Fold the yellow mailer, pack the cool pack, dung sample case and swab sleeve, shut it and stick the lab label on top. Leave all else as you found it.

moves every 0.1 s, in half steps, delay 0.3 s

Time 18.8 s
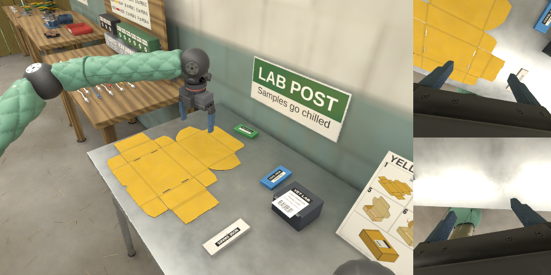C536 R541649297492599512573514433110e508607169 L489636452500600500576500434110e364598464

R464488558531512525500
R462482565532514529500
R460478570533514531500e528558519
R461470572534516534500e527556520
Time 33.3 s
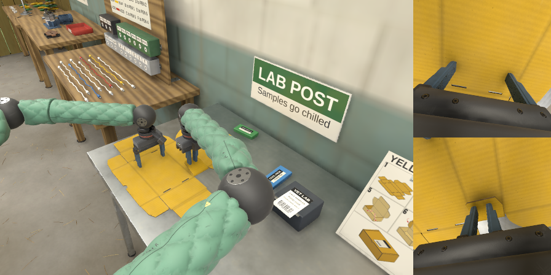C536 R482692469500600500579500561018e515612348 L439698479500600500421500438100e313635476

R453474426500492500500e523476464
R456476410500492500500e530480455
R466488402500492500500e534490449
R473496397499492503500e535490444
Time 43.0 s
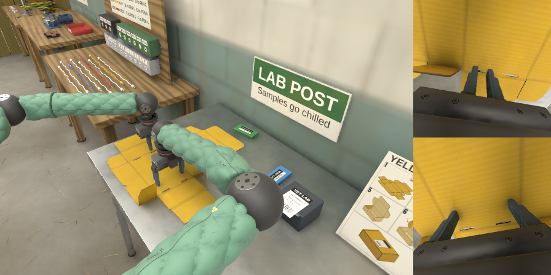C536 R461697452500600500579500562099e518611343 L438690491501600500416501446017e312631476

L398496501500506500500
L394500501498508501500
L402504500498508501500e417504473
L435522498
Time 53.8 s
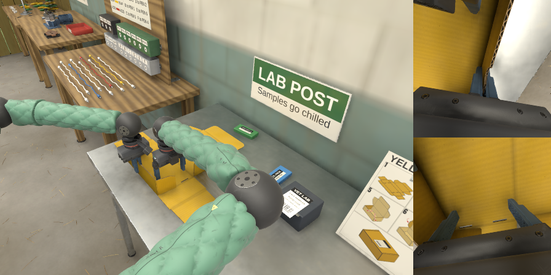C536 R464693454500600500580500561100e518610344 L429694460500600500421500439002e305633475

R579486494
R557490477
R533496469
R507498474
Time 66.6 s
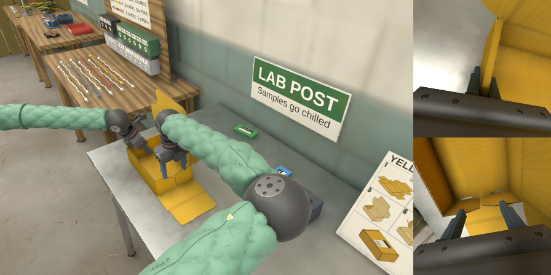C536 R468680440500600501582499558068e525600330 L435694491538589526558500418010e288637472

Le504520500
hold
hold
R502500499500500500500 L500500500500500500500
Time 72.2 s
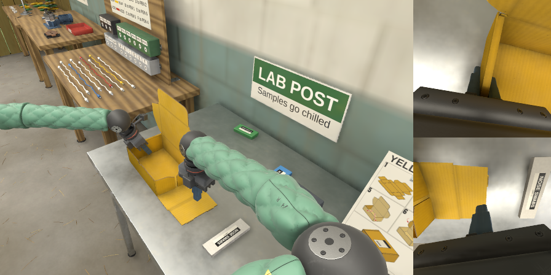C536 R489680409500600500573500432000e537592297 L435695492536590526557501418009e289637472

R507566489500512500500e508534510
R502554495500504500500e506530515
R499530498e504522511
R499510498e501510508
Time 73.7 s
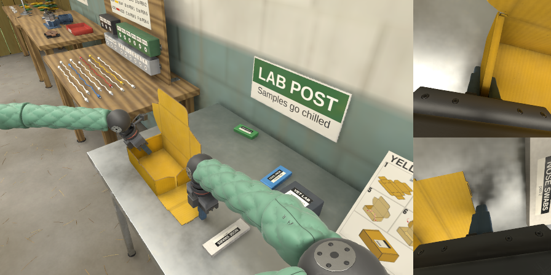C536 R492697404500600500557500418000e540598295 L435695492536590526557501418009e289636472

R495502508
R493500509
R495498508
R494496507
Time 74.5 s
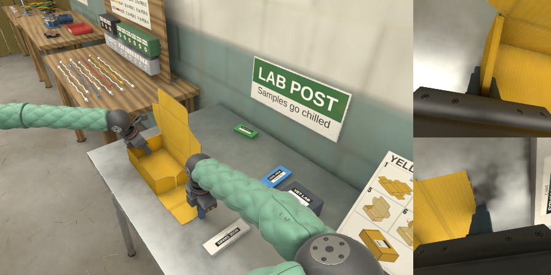C536 R492698405501600499556499417000e539599298 L435695492536590526557501418009e289637472

R484454521e492482512
R479450529e487480522
R473454536
R466462547
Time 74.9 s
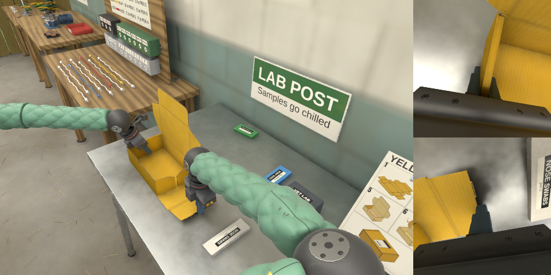C536 R491692407501600499556499417000e538596298 L435695492536590526557501418009e289637472

R464480547
R473510536
R484530521
R483504523
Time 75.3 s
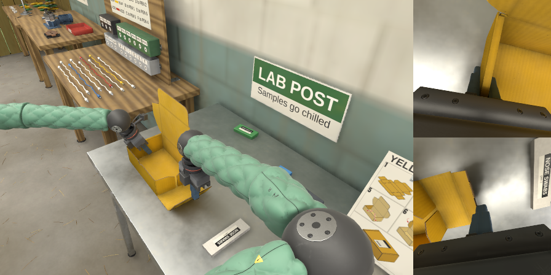C536 R486681414500600499556499417000e535591303 L435695492536590526557501418009e290637472

R475458535e480484533
R463440550e469476550
R456444561500500500510e465480560
R453460564500500500508e463490567
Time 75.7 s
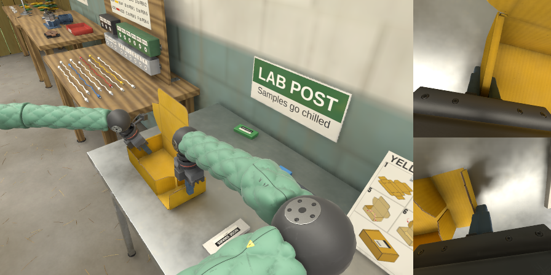C536 R481682421500600499556500417000e533592310 L435695492536590526557501418009e289637472

R458478560503500501528e464500564
R466498547
R476514534500500500540
R483526523500500500527
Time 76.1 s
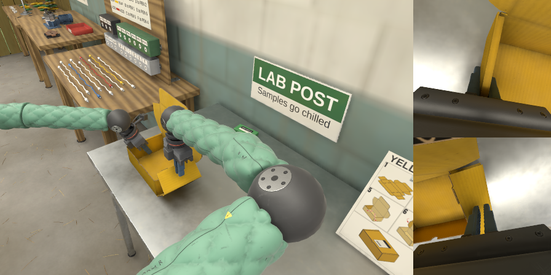C536 R472672434500600499556499417006e525587321 L435695492536590526557501418009e290636472

R487530518502500499521
R487534518503500497500
R489538521505500492494
R494546519511500483500e478502534
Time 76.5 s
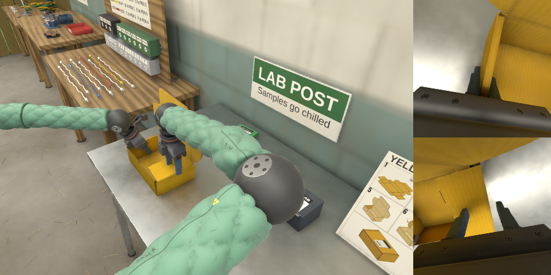C536 R467675441500600500556500417065e521588330 L435695492536590526557501418009e290637472

R504548511518500474483e476488526
R513544500520500469500e479484518
R516540492521500471481e481484513
R519530489520498473500
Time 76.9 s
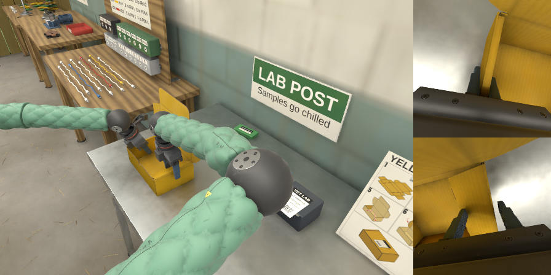C536 R465684446509599506556500417052e517590336 L435695492536590526557501418009e290636472

R515524490517498477490
R514518491514500480485
R512510491511502483486
R507508495
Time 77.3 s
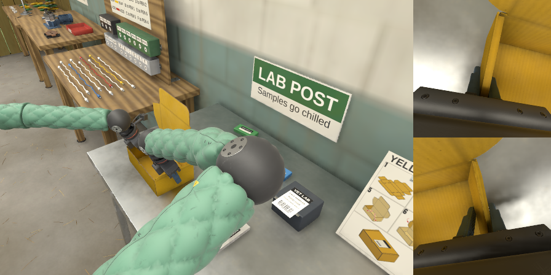C536 R468691444529593521557500418023e514584337 L435695492536590526557501418009e290637473

R506510498501500497500
R504514499
R504518499500502500497e495512515
R504524499
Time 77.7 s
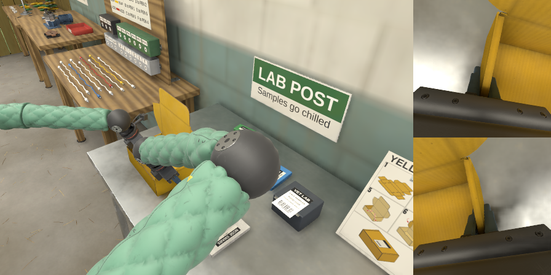C536 R470692443538589527557501418010e512581338 L435695492536590526557501418009e290637473

R504532499
R504538499
R504542499
R504544499
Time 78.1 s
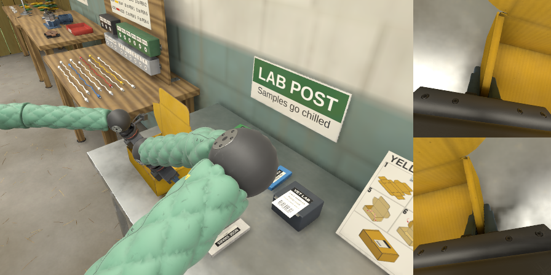C536 R470693443539588527557500418009e511581339 L435695492536590526557501418009e290637473

R504544499
R506540500501500497505
hold
hold
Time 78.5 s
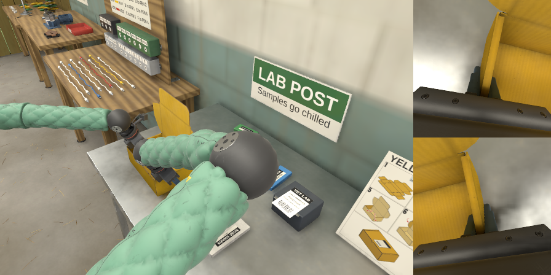C536 R469694443537589526557500418010e511583339 L435695492536590526557501418009e290637473

hold
R507536502
hold
hold
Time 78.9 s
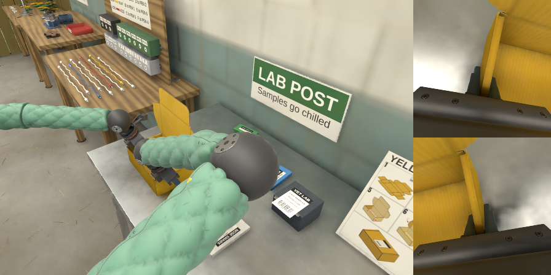C536 R469695443537590525557500418009e512583339 L435695492536590526557501418009e290637473

R507530502505500496510 L510520503507500489504
R507522502505500496513 L510512503507500489519
R508512504 L510500503
R507496502503500497516e494496507 L508482504504500494500
R502468499498500501500e495484498 L496446495496500508500
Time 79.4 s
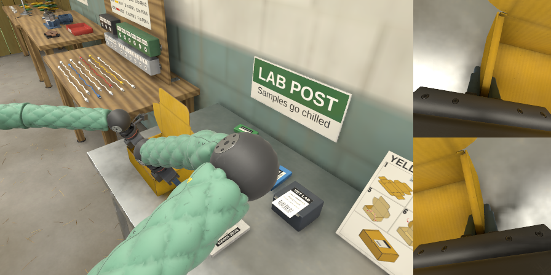C536 R469695443536590525557500418009e512583339 L435695492536590526557501418009e290637473

R492434490493500509500e504480482 L486404484488500519500
R482400481488500519500e514480469 L482380479485504523500
R485390476484500525506e519486465 L486380480488508519508
R516406462484494521500e533496450 L503382490493516511500
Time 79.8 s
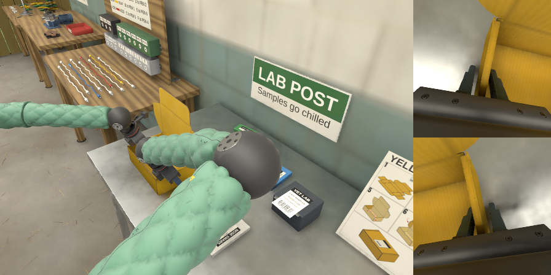C536 R470693444535590524557500418028e512581337 L436691493535590525557500418028e291635473

R554432450488486513508e545506432 L517390500498524505510
R579450443491480510500e552512421 L527390503500530500500
R587458442492480507508e549516424 L526390501500530500507
R593466451494480507500e543524433 L523390500502528499500
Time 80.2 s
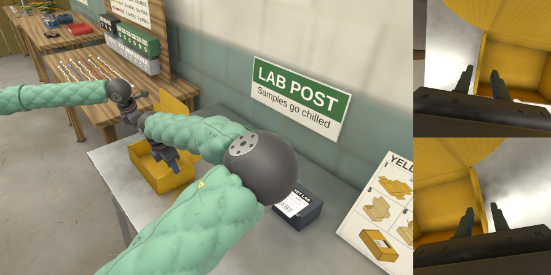C536 R469672439521597515558500419034e517576326 L433666490524596515552500414036e295624473

R599472463493480505507e539530443 L523388500501528497506
R605484478493480505500e532538460 L522390502501530497500
R610494491493480505508e528542477 L527392503502530499509
R611504500491478505500e523548494 L541402506502530499500
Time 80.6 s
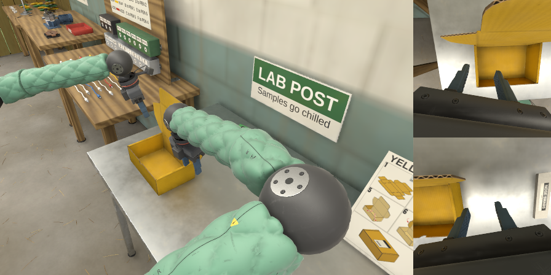C536 R487663427513598512570499429050e527577307 L439642490526596510532501405050e301615473

R607512507493478505509e516546509 L560416512502532499507
R594532523493478505500e510552533 L582450519502532499500
R580550538493478505507e504560556 L598482521501532497507
R558570553493478505500e496568576 L601512526501530497500
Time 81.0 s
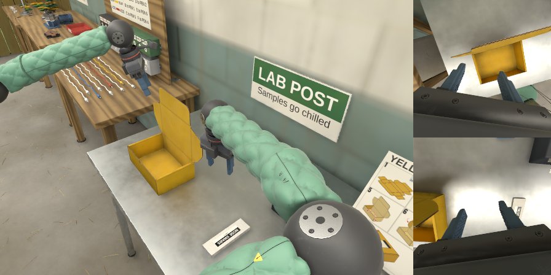C536 R511661425507599507580498441065e534584298 L445620492529596504509501400065e311607473

R539580558495480504504e489568585 L597528526502528499503
R523570551495484504500e485562580 L578530520502522499500
R516550537496488501500e486552565 L553524510501516497500
R505524519e489534545 L524512502
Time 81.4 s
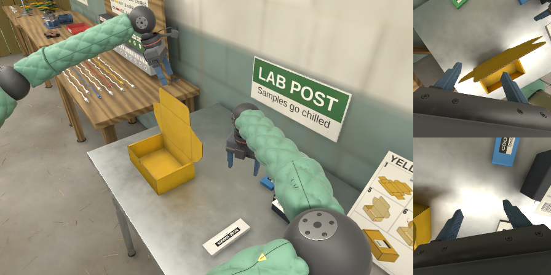C536 R528669431502600503588499453081e535594306 L462613496530595497488501401079e332604472

R500504504502498499500 L506500498
L497496497502500499500
L499498498
hold
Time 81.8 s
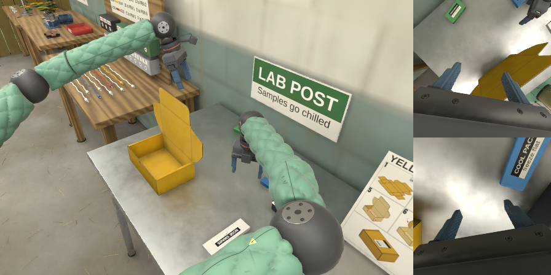C536 R533684442500600499593500463085e533602316 L478620501530595493472501404082e345606471

hold
hold
R497498499 L499498498
L499498498
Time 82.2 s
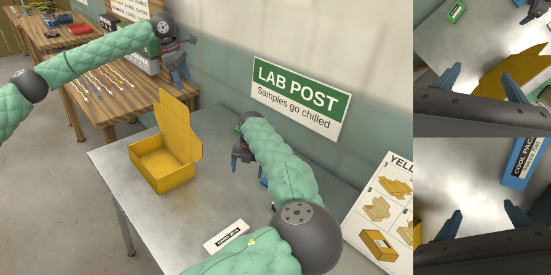C536 R533683442500600500593500463085e533602316 L478620501530595493472502404082e345606471

hold
hold
B500502499
B502507495
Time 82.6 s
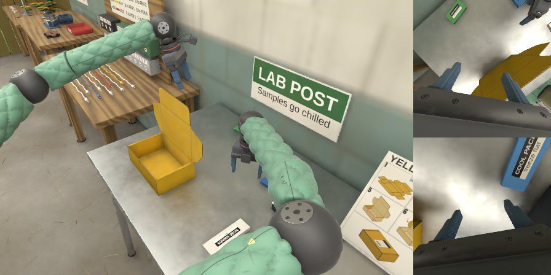C536 R533684442500600500593500463085e533602316 L478620501530595493472502404082e345606471

B504515490
B506523484
B508531479
B509537475
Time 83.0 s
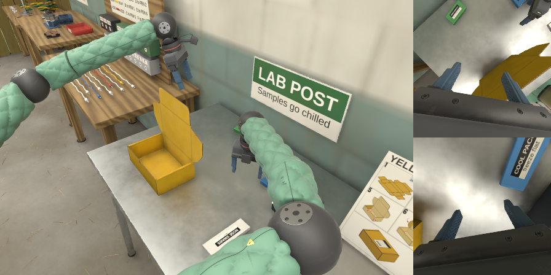C536 R534684441500600500593501462085e532603316 L479620501530595493471502404082e345606472

B511544470
B513550467
B515555463
B516557461
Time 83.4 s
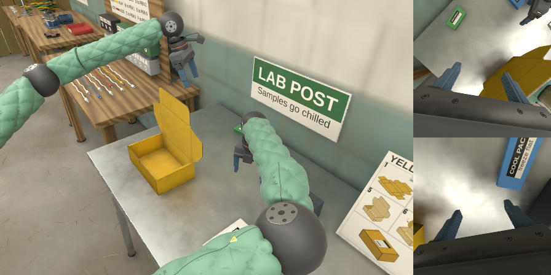C536 R535684441500600500590500456085e527603317 L485620505529595491465502406082e349606484

B517561459
B517563458
B517564457
B517562458
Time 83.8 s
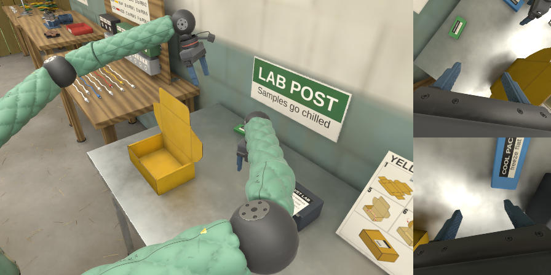C536 R538684441500600500584500446085e516603318 L496620510528595488455502411082e358606503

B517562458
B516559460
B515557462
B514550466
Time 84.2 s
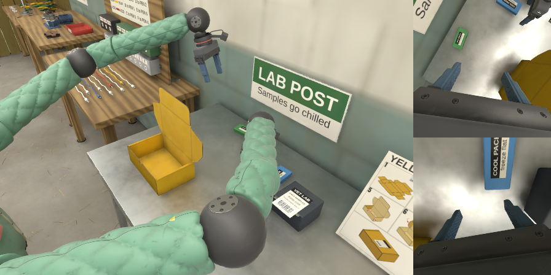C536 R541684441500600500577500436085e503603321 L508620514527595484444502417082e370606525

B513547468
B510539473
B508534477
B507526483
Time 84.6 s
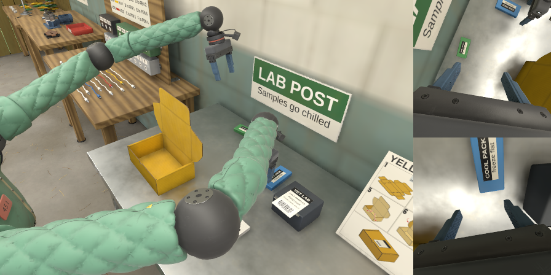C536 R544684440500600500569500428085e492603325 L519620517525595481435502424082e384606543

B505518488
B503510493
hold
hold
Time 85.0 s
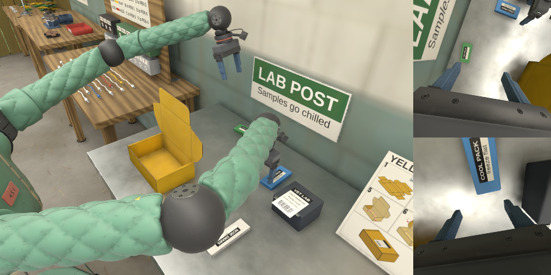C536 R545684439500600500565500424085e486603328 L524620517523595480430502428082e393606553

hold
hold
hold
hold
